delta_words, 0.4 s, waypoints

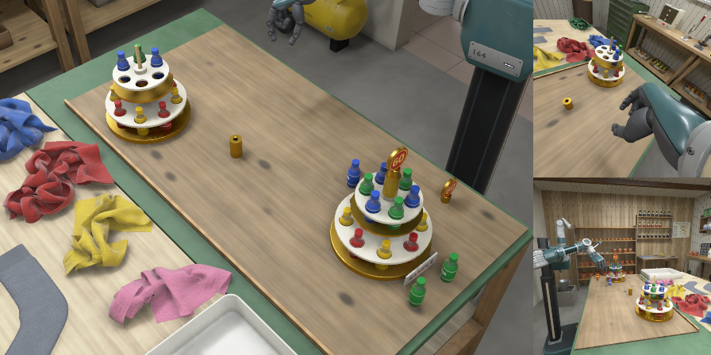R 40 948 1342, -13 94 -33, -94 -1 34, 19, tips 15 23 124, 15 70 125, 7 43 74, -10 40 66, -22 39 59. Base. Camera 1193, 0 74 67, 100 0 0

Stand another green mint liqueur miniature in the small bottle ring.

R right 85 up 44 near 137 ccw 6 tipright 1 close 1t500500500i500500500m500500500r500500500l501500500 B500500500
